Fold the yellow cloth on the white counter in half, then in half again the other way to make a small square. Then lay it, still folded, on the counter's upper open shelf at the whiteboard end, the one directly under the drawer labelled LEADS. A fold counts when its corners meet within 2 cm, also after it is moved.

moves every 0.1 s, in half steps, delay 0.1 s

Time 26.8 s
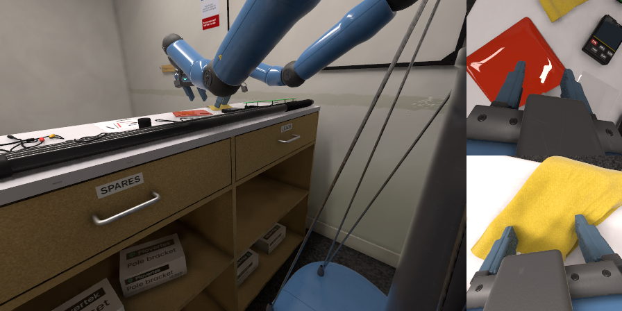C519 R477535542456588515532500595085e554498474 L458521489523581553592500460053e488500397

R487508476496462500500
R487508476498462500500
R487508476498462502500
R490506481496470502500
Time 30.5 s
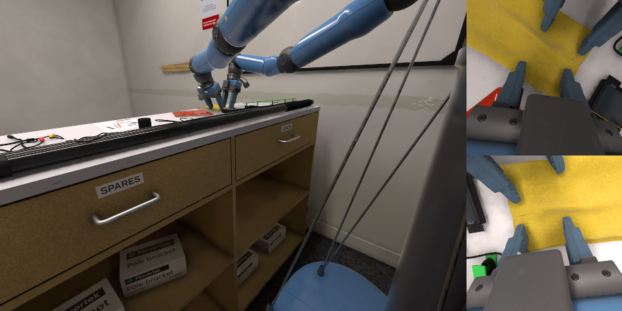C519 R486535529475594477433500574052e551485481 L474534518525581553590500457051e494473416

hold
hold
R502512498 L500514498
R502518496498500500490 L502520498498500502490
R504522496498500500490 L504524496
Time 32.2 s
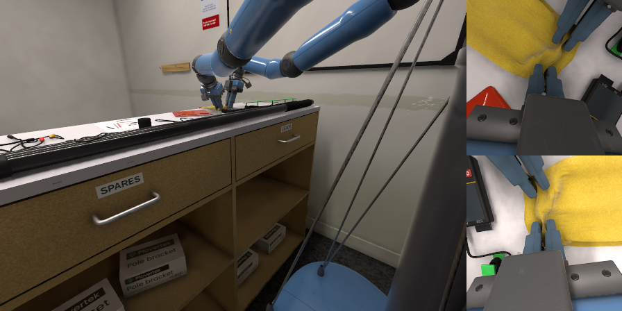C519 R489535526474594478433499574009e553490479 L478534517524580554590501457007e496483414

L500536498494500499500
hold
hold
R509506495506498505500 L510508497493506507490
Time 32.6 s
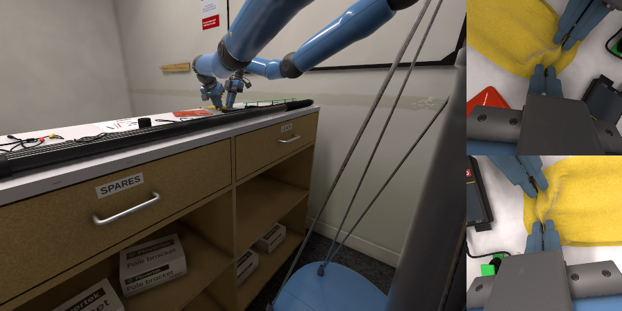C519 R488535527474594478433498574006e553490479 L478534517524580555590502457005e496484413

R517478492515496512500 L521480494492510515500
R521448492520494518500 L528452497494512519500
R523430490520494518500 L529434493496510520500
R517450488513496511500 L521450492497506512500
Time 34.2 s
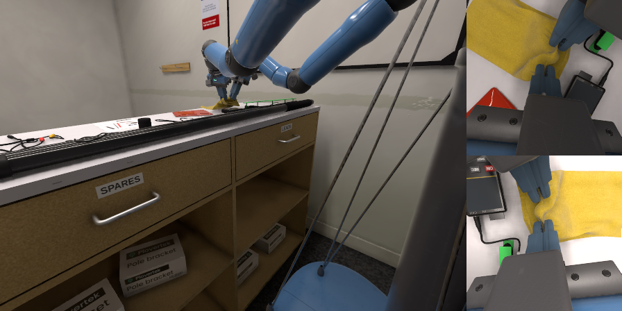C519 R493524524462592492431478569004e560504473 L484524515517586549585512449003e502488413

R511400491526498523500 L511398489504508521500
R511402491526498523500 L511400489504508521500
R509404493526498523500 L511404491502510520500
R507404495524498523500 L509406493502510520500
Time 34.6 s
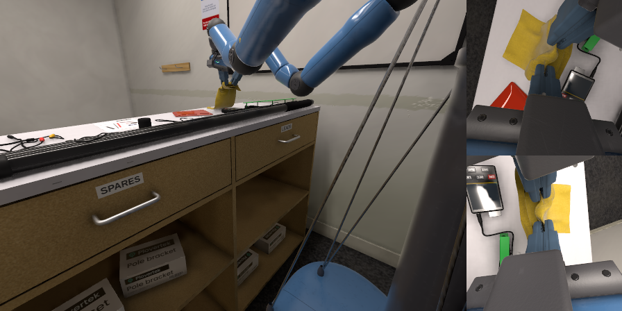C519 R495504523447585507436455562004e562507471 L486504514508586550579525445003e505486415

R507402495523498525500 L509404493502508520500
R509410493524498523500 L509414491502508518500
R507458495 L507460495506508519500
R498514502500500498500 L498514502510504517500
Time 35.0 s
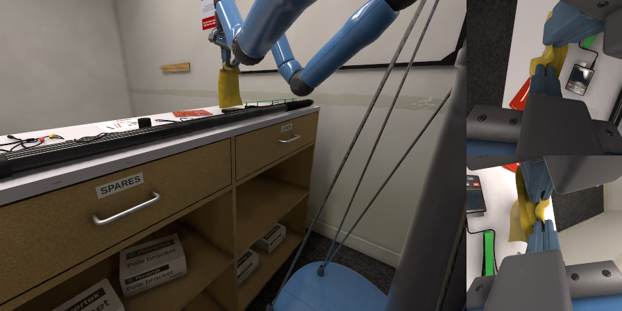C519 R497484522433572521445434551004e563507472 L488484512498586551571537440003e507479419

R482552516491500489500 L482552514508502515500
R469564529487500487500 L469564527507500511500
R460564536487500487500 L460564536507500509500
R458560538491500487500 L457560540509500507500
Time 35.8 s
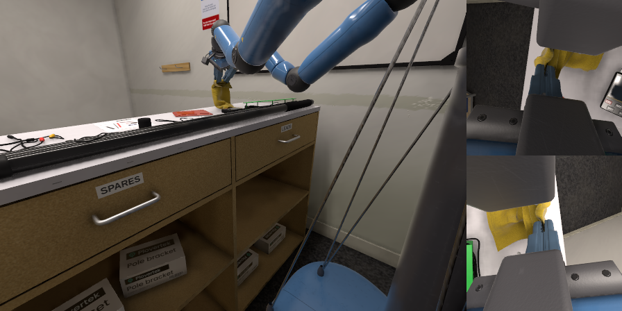C519 R484505533441579514438444556004e559503473 L475504524486578561561556444003e506486416

R469560529498500500500 L467560529505496494500
R480560518491500493500 L478560518500496486500
R498550502485502488500 L496548504499494476500
R511536489482502484500 L511536489498492468500
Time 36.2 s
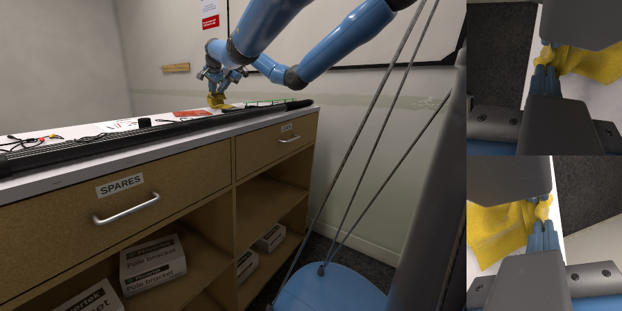C519 R477518540442580512438446557004e558500474 L468518530487577563564555446003e503478418

R520526480478502481500 L518526482496492465500
R523520478478502481500 L520518480496490467500
R523518478478504481500 L520516480498488468500
R520514480480502484500 L520516480499488470500
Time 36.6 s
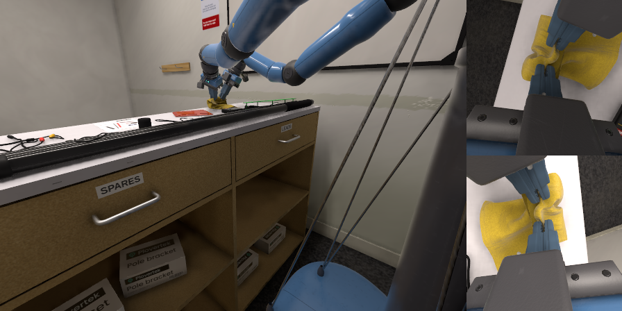C519 R480525536452588500433464565004e556496477 L471524527502580561579536450003e500477417

R511506489487502489500 L511508487500492482500
R504502496
hold
hold
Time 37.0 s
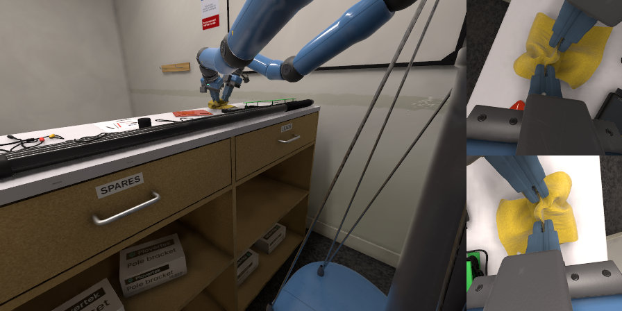C519 R483527534460591492432476569004e555493478 L474526525510579561586524455003e499482415

R507472495506498505500 L507472493493504511500
R511444489509496509500 L511444487487508523500
R515432488511496511500 L514432483487508529500
R518432486511496511500 L514432481487508529500
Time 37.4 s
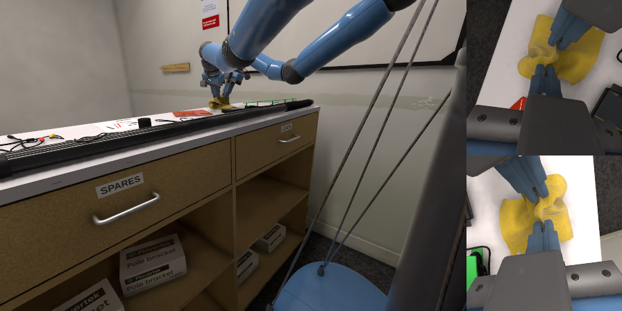C519 R484521533457590495432471567004e556496477 L475521523505582557583529451003e501482416

R516430486511496511500 L516430482485508527500
R516428486513496511500 L516426482485508525500
R520422482516498516500 L519422478490506519500
R527418477520498520500 L523418474493504511500
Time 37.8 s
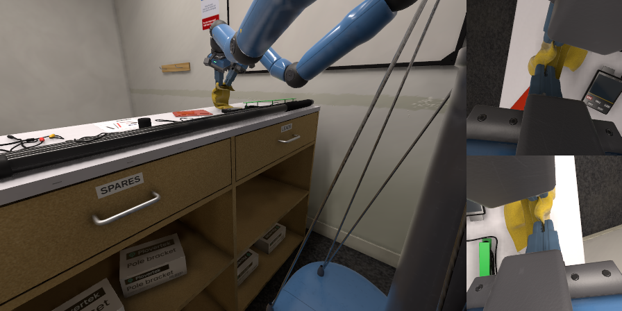C519 R488506530449586502433459562004e558499476 L478505519491587548572539443003e506479419

R531416475522498523500 L527418473493502507500
R531416475523500525500 L529416471
R529416475523500525500 L529418471496502504500
R527422477522500523500 L523426474
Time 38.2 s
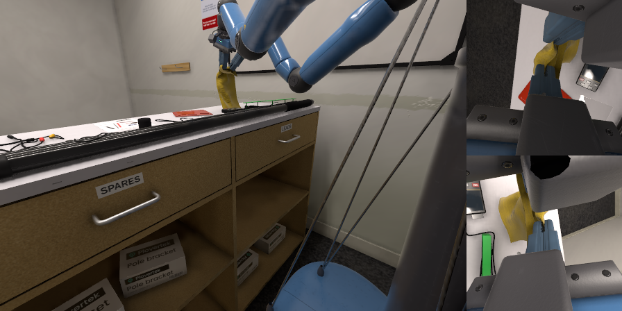C519 R494488524435575515442439554004e562504474 L484487514486588545569541440003e509476421

R517450488513500513500 L514454485
L505484494498500500500
hold
hold
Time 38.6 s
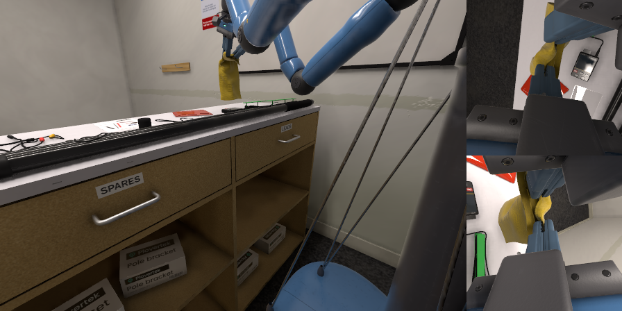C519 R497477521428566521448428547004e564506474 L488476510486589544568541439003e511472423

hold
L498502498509500511500
R502500502502502498500 L498502498516498522500
R502500504502504496500 L498502498519498526500
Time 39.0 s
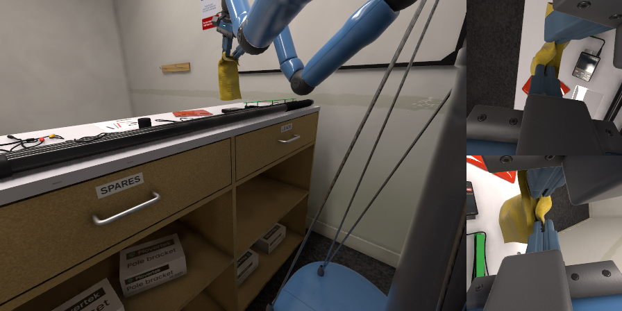C519 R497477521428566521448428547004e564506474 L487476510484587546566544440003e512474422

R502502504 L496500498519498528500
R502502504500504496500 L496500496519496526500
R504502504 L496500496517496524500
L496500498510498515500
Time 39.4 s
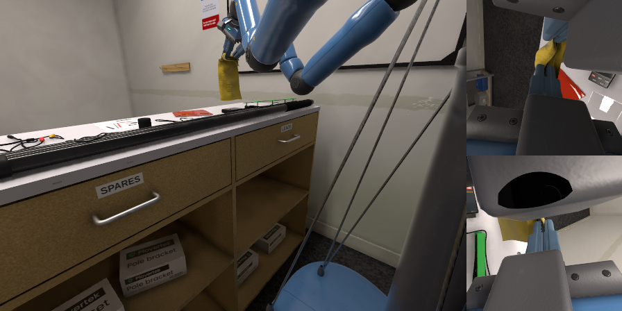C519 R497477521429567523448429547004e563505473 L487477510467575558557564449003e517487418

hold
L496500498500500502500
hold
hold
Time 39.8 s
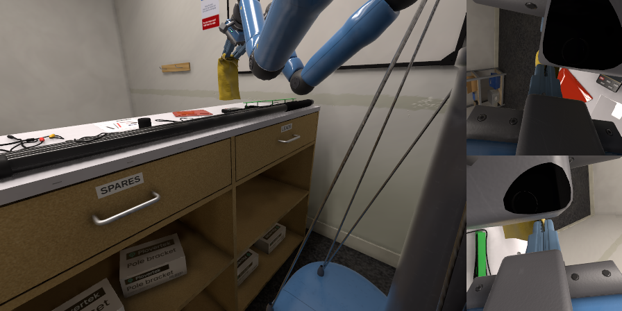C519 R497477521430567523447429547004e563505473 L487477510462569561552571452003e519491416

hold
hold
hold
R502506504500502498500 L496506498
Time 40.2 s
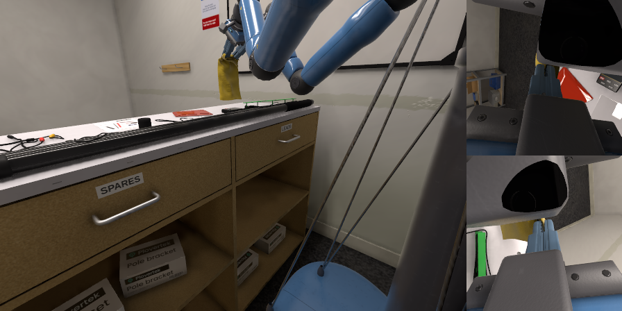C519 R497477521430567523447429547004e563505473 L487477510462569561552571452003e519491416

R504536502497502494500 L498534496496498498500
R504566504495502491500 L498564498493498493500
R488574517493502489500 L483574510491498491500
R470570531493502489500 L465570526489498491500
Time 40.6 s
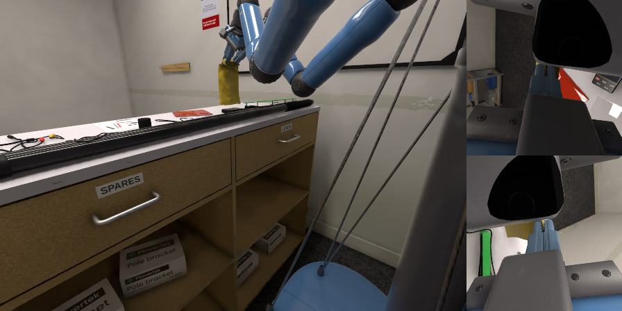C519 R498484521432570521445432549004e565508471 L488484510464572560554568451003e519494415

R461568540493502491500 L456566535491500491500
R457566546495502491500 L451564539493500493500
R457564548 L449564541
R457562548 L449562541
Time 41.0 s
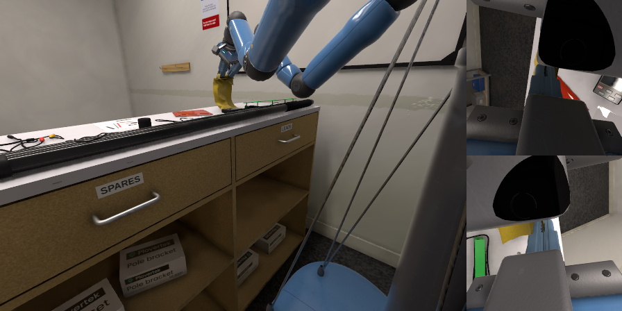C519 R489499528437575517441439553004e563508471 L480498517469578555558561447003e514490416

R455562547502502500500 L449562541502500500500
R457564544500502500500 L454562537504498496500
R473564529494502495500 L467562523504498486500
R491560513487502489500 L485560508501498474500
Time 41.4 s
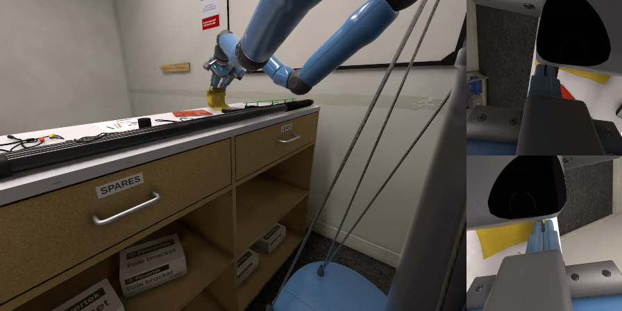C519 R480513537437576516441440554004e560505472 L470512526470577556559561447003e509483418

R506546499482502482500 L499546494500498468500
R515532490480504480500 L507530487500496464500
R518524486478504479500 L512522483500494462500
R520520486478502479500 L514518481502494462500
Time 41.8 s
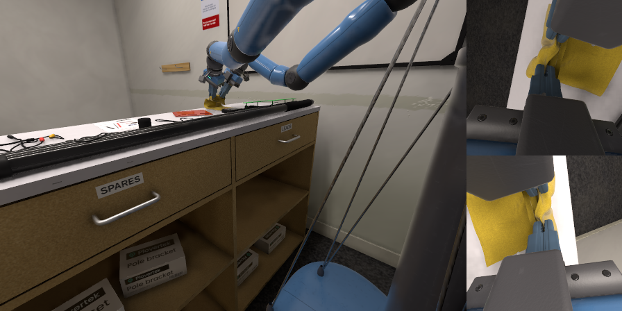C519 R479523537445584507436453561004e558501474 L469522527487582556572547449003e503478418

R520518486478502479500 L516518482502492464500
R518516486480502482500 L514516483502490466500
R513510491487502487500 L509508489502494478500
R506504497
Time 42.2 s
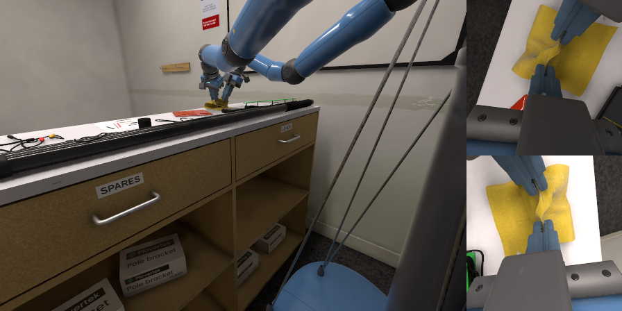C519 R483527534457590494432473568004e556495478 L472526523505582557585527454003e500481416

hold
hold
R510498497495502491500 L507498495499490488500
R521496496488504485500 L513496491500480478500
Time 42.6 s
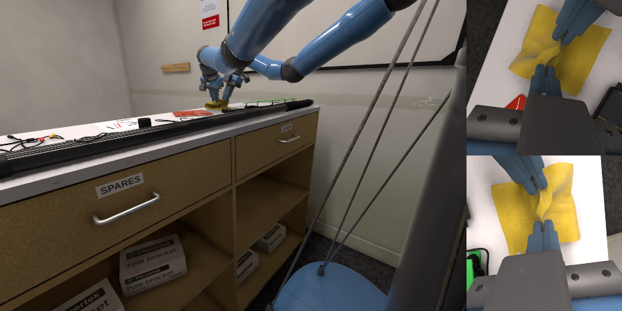C519 R484527534460591492432476569004e555494478 L473526523508581558586524455003e499482415

R525496495486504482500 L515496490501478474500
R525498495486504480500 L515496492501478474500
R520504498488504481500 L511502495498482478500
R512514503490502485500 L504512498498488484500
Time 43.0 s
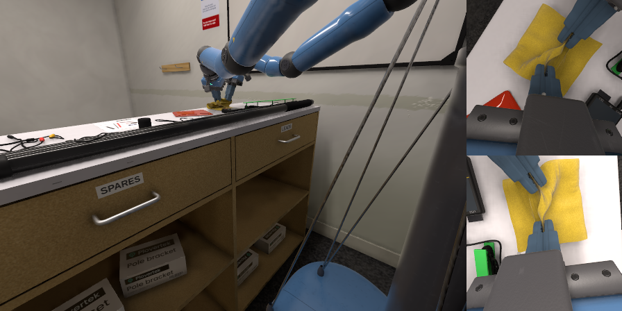C519 R488526532470594483432491572004e554488481 L476525521513579560594509468003e500487413

R501522508493500489500 L491518505497492490500
R493522513 L483520510
R490522515 L481520510
R493524511 L483520506
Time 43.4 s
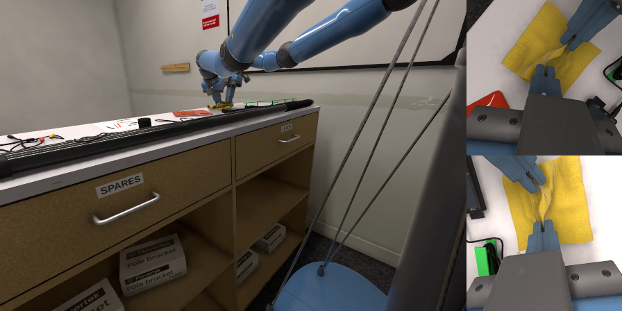C519 R488530534477595478432500573004e551479484 L476529523516579559596500473003e498483414

R497522506 L488518503
R502520504 L492514499
L494510497
L494508499
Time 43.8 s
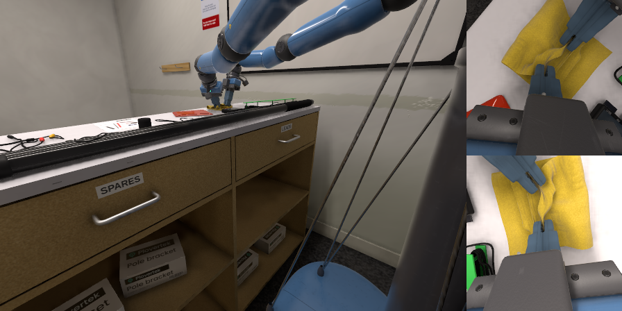C519 R486534535477595478432500573004e549473485 L475533524516579559596500473003e497478416

hold
hold
R502492500506500505500 L495492493499508508500
R501478494509498511500 L495478489498516516500
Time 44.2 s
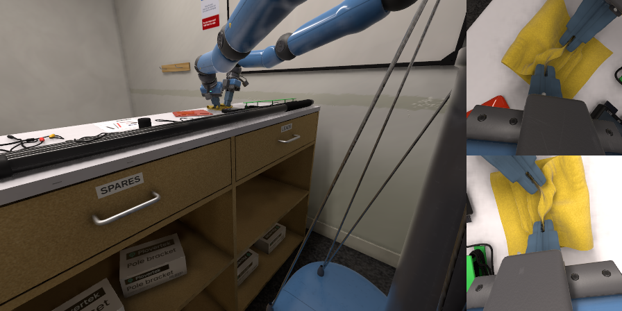C519 R486534535477595478432500573004e549473485 L475533524516579559596500473003e497477416

R501468490513496513500 L497466488498518520500
R499458488514496516500 L500456486497520524500
R502452486516496518500 L502450484497520528500
R507448487518496518500 L506448485496516532500
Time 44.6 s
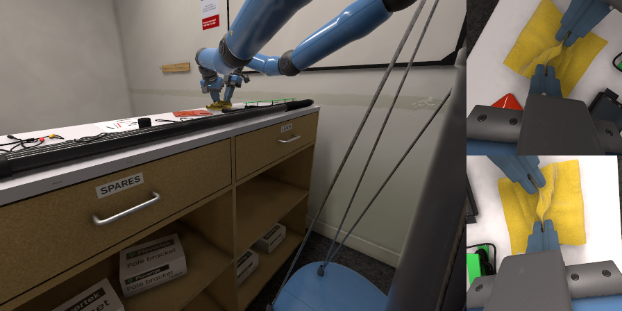C519 R485527533467593486431487571004e553489480 L475527522513582556591513460003e498482415

R511446489520496518500 L509446487496512534500
R513446491520496518500 L511446489496508534500
R515444492522498519500 L513446487496508534500
R515442490522498517500 L514444485496508536500
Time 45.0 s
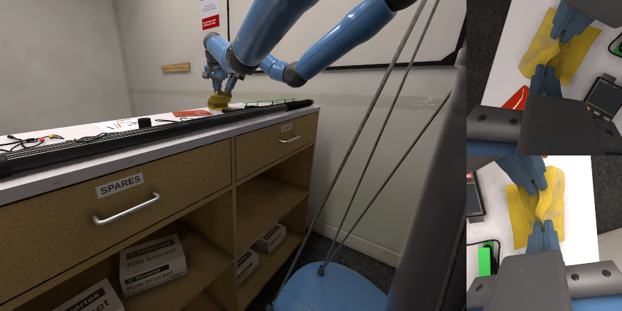C519 R487516530455589498432467566004e558499476 L477515519498584554580534451003e504487415

R518438486522498519500 L516438482498506536500
R524432481524498521500 L521432478502502534500
R531428477524500521500 L527430473506502533500
R535426474522500521500 L532428469511500531500
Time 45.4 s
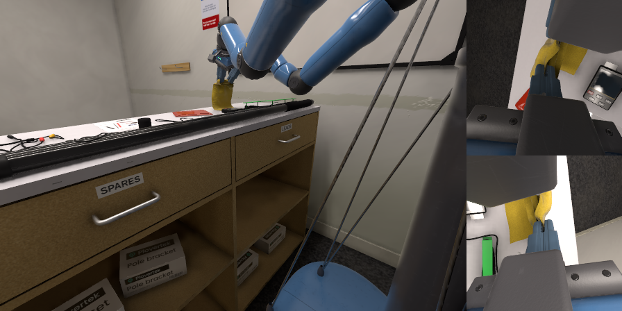C519 R491502527442581511438447558004e562506472 L480501516479581555567553448003e511490415

R535426472522500521500 L534426467513498528500
R538426470522500521500 L534426467513498528500
R531440475518500516500 L525442473512500523500
R515468490509500509500 L512470485
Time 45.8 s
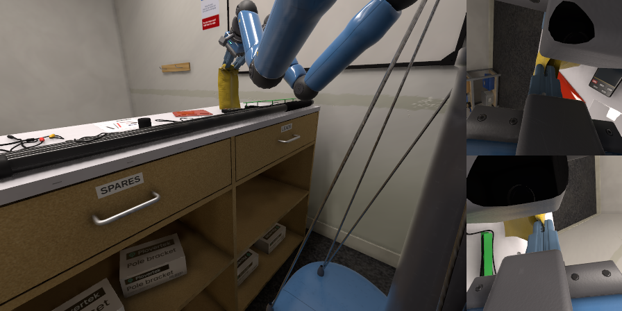C519 R498486520430568523447430548004e566511469 L488485509462569562553571453003e520497413

R504492500
hold
hold
hold
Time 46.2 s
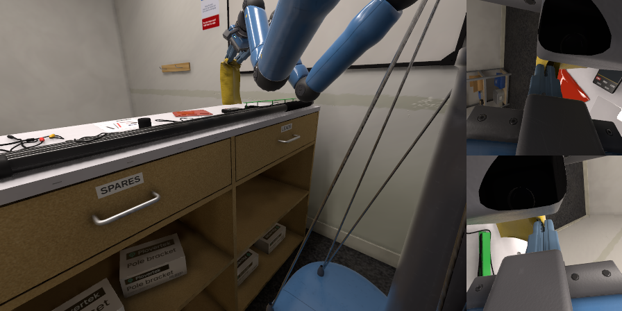C519 R500482519427564525450426545004e567512469 L490482507459566564549574455003e521498412

hold
hold
hold
hold
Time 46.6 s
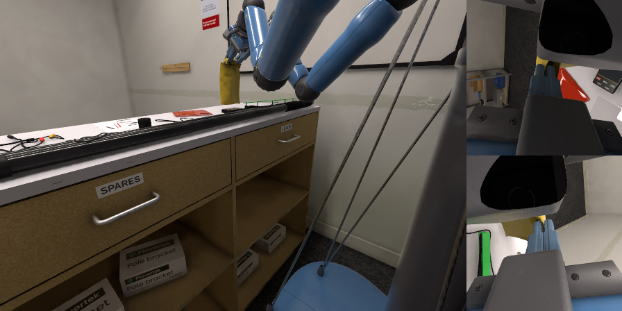C519 R500482518427564525450426545004e567512469 L490481507459566564549574455003e521498412

hold
hold
R499526506498502496500 L496526504496498496500
R493550511495502491500 L489550509493498493500
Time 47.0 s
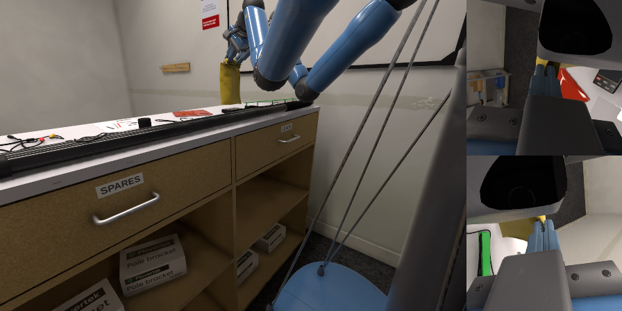C519 R500482519427564525450426545004e567512469 L490482507459566564549574455003e521498412

R475548525493502491500 L471548523493500493500
R459532542495502493500 L456534537493500493500
R450524549497502494500 L447526546494500495500
R450524549498502496500 L447524546496500496500
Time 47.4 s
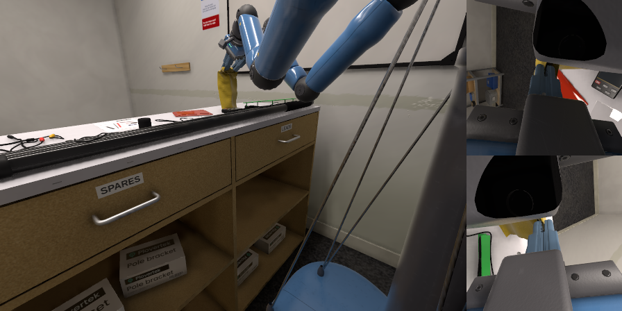C519 R495491523431569522446431549004e566511469 L485490512462571560553569452003e518496413

R453526547498500496500 L449528545496500496500
R457534546497500494500 L451534541495500493500
R461546540497502494500 L456548537495498493500
R464558536497502494500 L462560532495498493500
